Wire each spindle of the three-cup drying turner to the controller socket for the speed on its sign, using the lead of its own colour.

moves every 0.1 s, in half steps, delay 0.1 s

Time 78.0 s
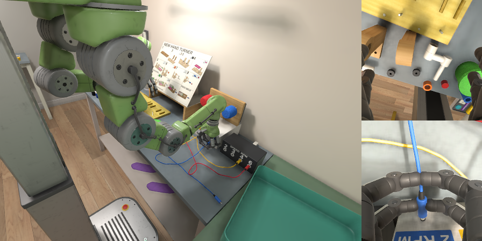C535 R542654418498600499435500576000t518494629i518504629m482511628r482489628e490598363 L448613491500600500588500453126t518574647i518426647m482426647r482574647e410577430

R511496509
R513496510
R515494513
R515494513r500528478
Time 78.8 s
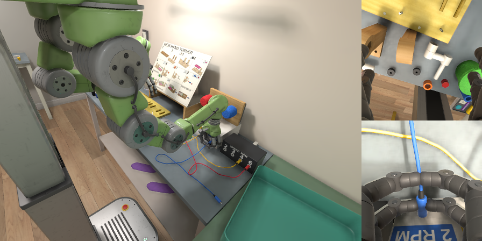C535 R544654420498600499435499576000t518494629i518504629m482510628r482489628e492596366 L448612491500600500588500453126t518574647i518426647m482426647r482574647e410577430

R500498497
R496500496
R496500496
hold
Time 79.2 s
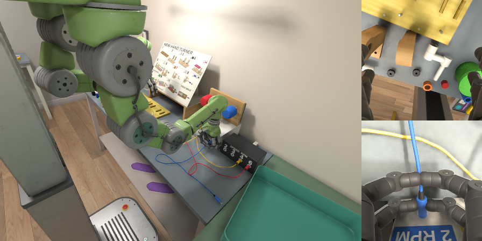C535 R543654420499600500435500576000t518494629i518504629m482511628r482489628e491597364 L449613492500600500588500453126t518574647i518426647m482426647r482574647e411577430

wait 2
Ri500473476m500473480r500528479
Rt500512490i500481484m500479486r500521486
Rt500498498i500499496m500494497r500506497
Rt500489501i500513501m500506502r500494501
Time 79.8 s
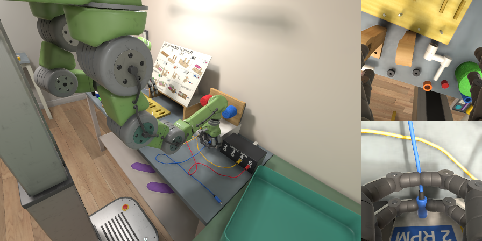C535 R543654420498600499435500576000t518494629i518504629m482511628r482489628e491597364 L448613491500600500588500453126t518574647i518426647m482426647r482574647e410577430

Rt500489501i500514501m500508502r500493501
Rt500490502i500514502m500509502r500493501
Rt500496501i500506501m500505501
Rm500501501r500499501
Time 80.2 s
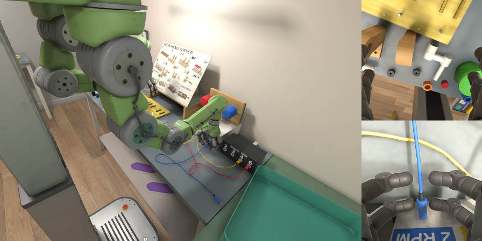C535 R543654419498600499435500576020t518482630i518518630m482518630r482482630e491597364 L448613491500600500588500453126t518574647i518426647m482426647r482574647e410577430

R499494499t500501500i500499500
R497476494m500499500
R495458489500504500500
R488460473500518500500
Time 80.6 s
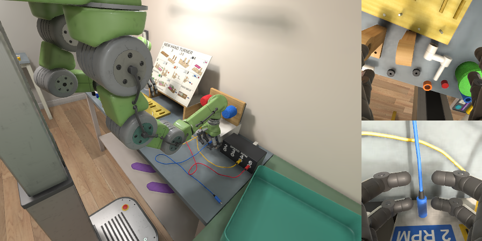C535 R543652419498600499435500576022t518481630i518519630m482519631r482481631e491597364 L448613491500600500588500453126t518574647i518426647m482426647r482574647e410577430

R481470457500532500500
R477482447500536500500
R478490446500538500500
R484496443499538501500
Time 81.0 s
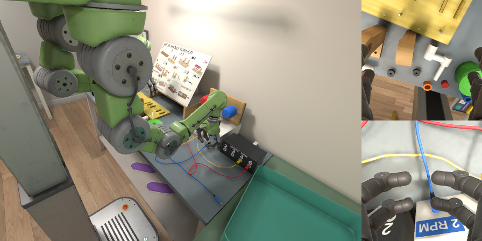C535 R539645411499600500451499587021t518482630i518518630m482519631r482481631e486598358 L448613491500600500588500453126t518574647i518426647m482426647r482574647e410577430

R488498442499538501500
R491498442500538500500
R494498442499538499500
R497498442497538500500
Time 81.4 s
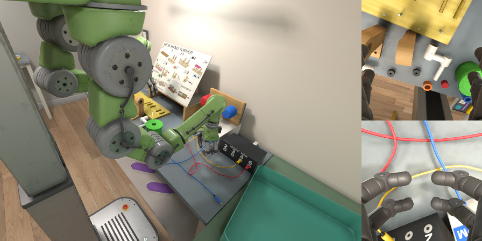C535 R537644399499600501478499598021t518482630i518518630m482519631r482481631e480601350 L448613491500600500588500453126t518574647i518426647m482426647r482574647e410577430

R499500442499536501500
R499500442500536500500
R502500442500538500500
R505502442499538499500
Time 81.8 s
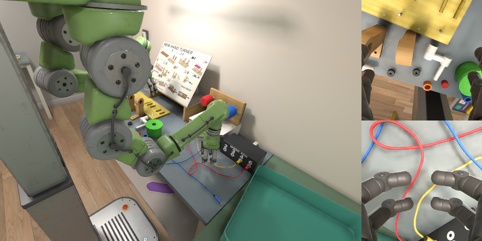C535 R536644386499600501506499600021t518482630i518518630m482519631r482481631e475602344 L448613491500600500588500453126t518574647i518426647m482426647r482574647e410577430

R505502442497538500500
R504502441499538501500
R505502442500538500500
R505504442499536499500
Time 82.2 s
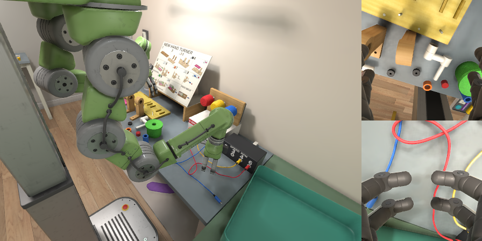C535 R538645374499600501535500594021t518482630i518518630m482519631r482481631e472603340 L448613491500600500588500453126t518574647i518426647m482426647r482574647e410577430

R505506442499536499500
R506510444499538499500
R508514445499538499500
R508522448499536501500
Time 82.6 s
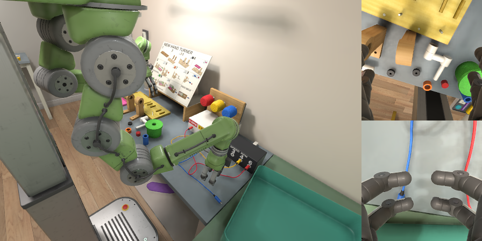C535 R539646361500600501560500580021t518482630i518518630m482519631r482481631e469605338 L448613491500600500588500453126t518574647i518426647m482426647r482574647e410577430

R506528455500534500500
R505528465499528499500
R505522476499520499500
R502510487
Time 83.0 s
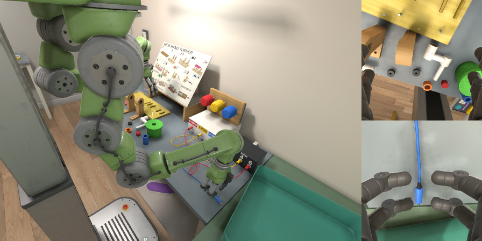C535 R541652352500600500578500563021t518482630i518518630m482519631r482481631e467607337 L448613491500600500588500453126t518574647i518426647m482426647r482574647e410577430

R499502496
hold
R497500500500500500500
hold
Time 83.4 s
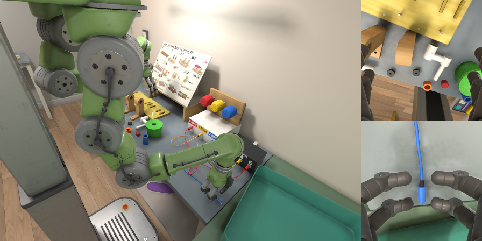C535 R541653350500600500580500560021t518482630i518518630m482519631r482481631e467607337 L448613491500600500588500453126t518574647i518426647m482426647r482574647e410577430

R499510499500502500500
R500520497
R501526499
R500526500500502500500
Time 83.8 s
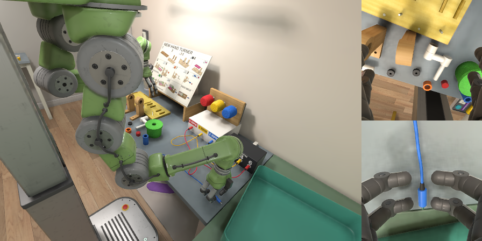C535 R541657350500600500581500559021t518482630i518518630m482519631r482481631e467608337 L448613491500600500588500453126t518574647i518426647m482426647r482574647e410577430

R499522499
R499516499
R499508499
hold
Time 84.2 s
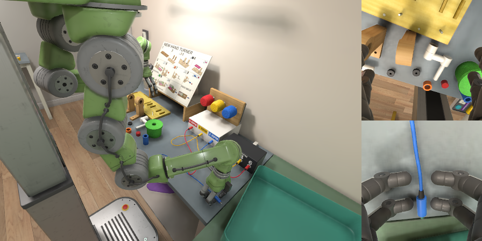C535 R542661350500600500581500558021t518482630i518518630m482518630r482481630e466608337 L448613491500600500588500453126t518574647i518426647m482426647r482574647e410577430

hold
Rt500502501i500498501m500498501r500502501
Rt500504501i500496501m500495501r500505501
Ri500495500m500495500r500505500
Rt500504500i500495500m500495500r500505500
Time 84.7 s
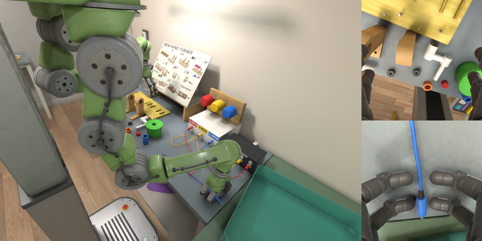C535 R542660350500600500581500558016t518485631i518516630m482515631r482484631e466608337 L448613491500600500588500453126t518574647i518426647m482426647r482574647e411577430

Rt500503500i500495500m500495500r500505500
Ri500496500m500500501r500500501
Rt500503500i500496500m500501500r500499500
Rt500504500i500495500
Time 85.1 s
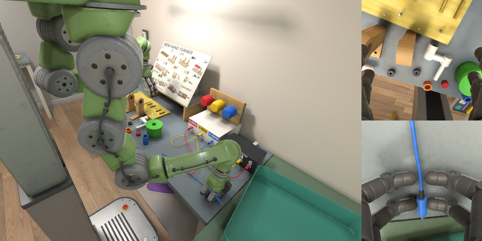C535 R542661350500600500581500558007t518488630i518510630m482513631r482487630e466608337 L448613491500600500588500453126t518574647i518426647m482426647r482574647e411577430

hold
Rt500503501i500496501
Rt500503501i500496501
Rt500504500i500495500
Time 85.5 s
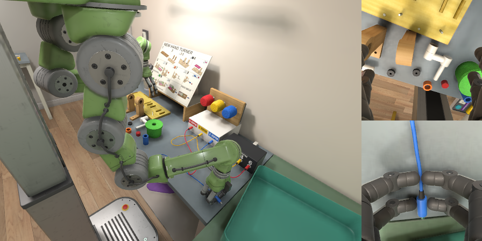C535 R542660350500600500581500558000t518491631i518507631m482514630r482486630e466609337 L448613491500600500588500453126t518574647i518426647m482426647r482574647e411577430

Rt500499500i500499500
Rt500507495i500487492m500488494r500513494
Rt500515488i500477481m500477484r500524484
Rt500520483i500470473m500471476r500529476
R499502499t500519485i500471475m500472478r500528477
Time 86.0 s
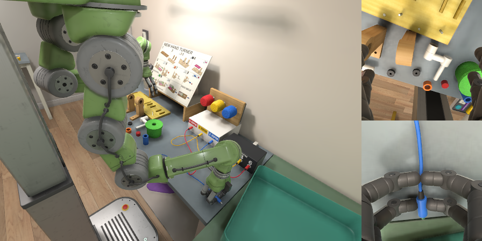C535 R542661350500600500581500558000t518493629i518506629m482511629r482488629e466609337 L448613491500600500588500453126t518574647i518426647m482426647r482574647e411577430

R499492499i500472476m500473480r500528479
R499482499
R499474499i500472476
R499470499
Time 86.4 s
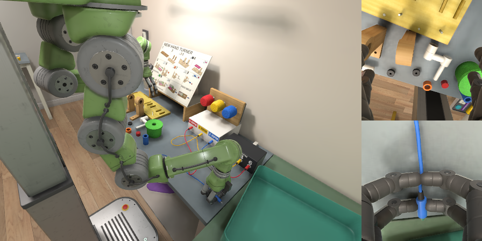C535 R542659350500600500581500558000t518494629i518505629m482510628r482489628e467608337 L448613491500600500588500453126t518574647i518426647m482426647r482574647e410577430

R497470500
R499476499t500518486
R499486499
hold
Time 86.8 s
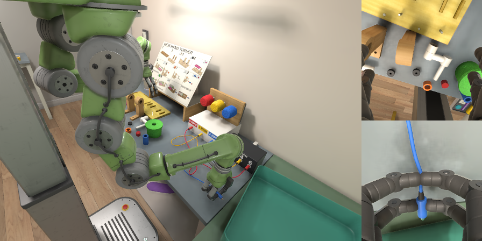C535 R541654350500600500581500558000t518494628i518504629m482510628r482489628e467607337 L448613491500600500588500453126t518574647i518426647m482426647r482574647e410577430

hold
hold
R499488504500490500500
R498476510500480500500
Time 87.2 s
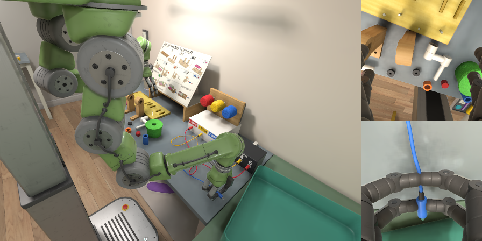C535 R541653350500600500581500559000t518494628i518504628m482510628r482489628e467607337 L448613491500600500588500453126t518574647i518426647m482426647r482574647e410577430

R498468516500472500500
R497464523500468500500
R498468533500464500500
R501478538501462501500
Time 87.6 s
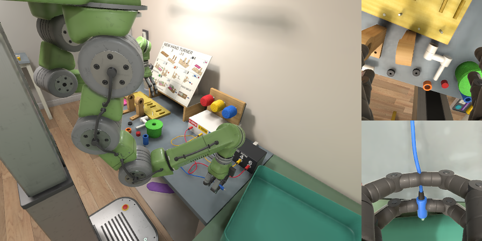C535 R541646355500600500566500575000t518494628i518504628m482510628r482489628e469605338 L448613491500600500588500453126t518574647i518426647m482426647r482574647e410577430

R502486542501462501500
R502490545500464500500
R501492544500464500500
R501494544501464501500
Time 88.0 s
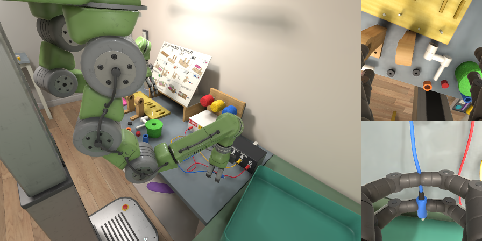C535 R542643364500600499542501591000t518494628i518504628m482510628r482489628e472603339 L448613491500600500588500453126t518574647i518426647m482426647r482574647e410577430

R501496544503462500500
R502498542501462499500
R504498544500464500500
R504498544501464501500
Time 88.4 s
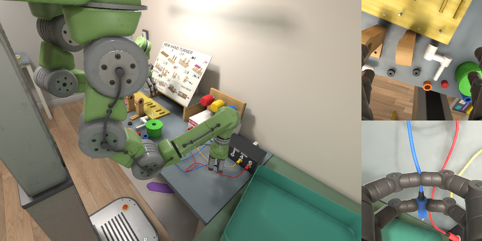C535 R542643374500600500515501599000t518494628i518504628m482510628r482489628e476602342 L448613491500600500588500453126t518574647i518426647m482426647r482574647e410577430

R505500545501462501500
R506500544500462500500
R508500543501464499500
R508502543501464499500
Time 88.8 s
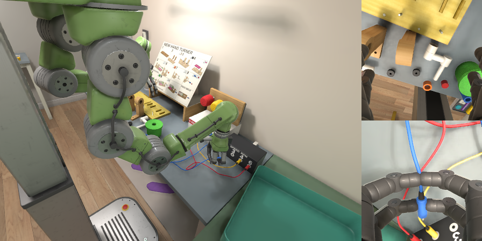C535 R544643384499600499487501599000t518494628i518504628m482511628r482489628e480601346 L448613491500600500588500453126t518574647i518426647m482426647r482574647e410577430

R508506543500462500500
R512508541501462501500
R515514538503464500500
R518518536501464499500
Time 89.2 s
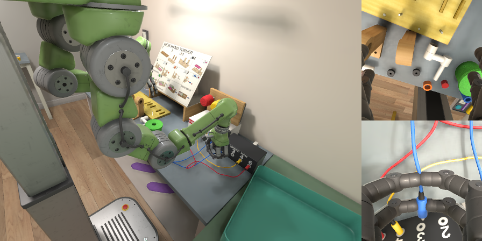C535 R547645394498600499459500591000t518494628i518504628m482510628r482489628e485599351 L448613491500600500588500453126t518574647i518426647m482426647r482574647e410577430

R521524527500464500500
R524530519500466500500
R522530514501478499500
R518526513501488499500
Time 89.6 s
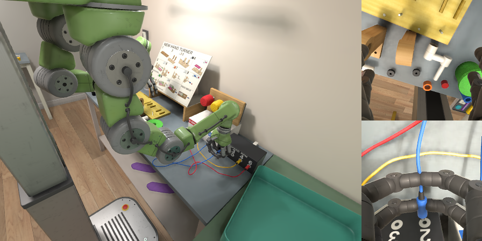C535 R551651400498600498437500578000t518494628i518504628m482511628r482489628e490599355 L448613491500600500588500453126t518574647i518426647m482426647r482574647e410577430

R510514507
hold
hold
hold
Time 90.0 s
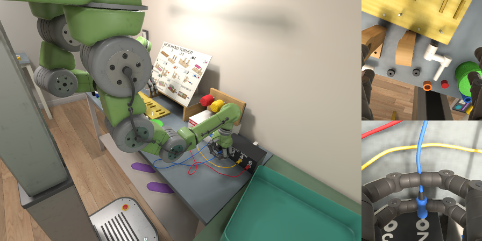C535 R553654401499600499435500576000t518494628i518504628m482511628r482489628e492599357 L448613491500600500588500453126t518574647i518426647m482426647r482574647e410577430

hold
R504500501
R511500506
R513498507
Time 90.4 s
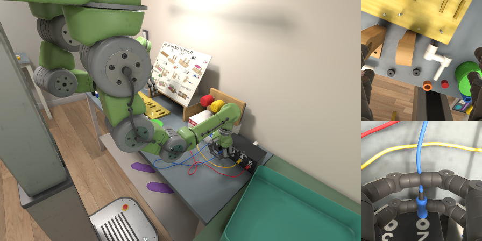C535 R554654402499600499435500576000t518494628i518504628m482511628r482489628e492599357 L448613491500600500588500453126t518574647i518426647m482426647r482574647e410577430

R508498506
R507498507
R508496509
R513496510
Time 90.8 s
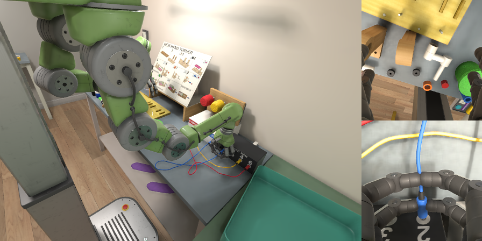C535 R556654403499600499435500576000t518494628i518504628m482511628r482489628e495598359 L448613491500600500588500453126t518574647i518426647m482426647r482574647e410577430

R514496512
R515494513
R517494512m500472479
R517494512
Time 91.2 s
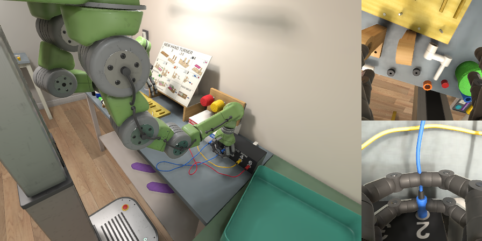C535 R557654404498600499435500576000t518494628i518504628m482511628r482489628e497597360 L448613491500600500588500453126t518574647i518426647m482426647r482574647e410577430

hold
R510496507
R504498501
R501500499
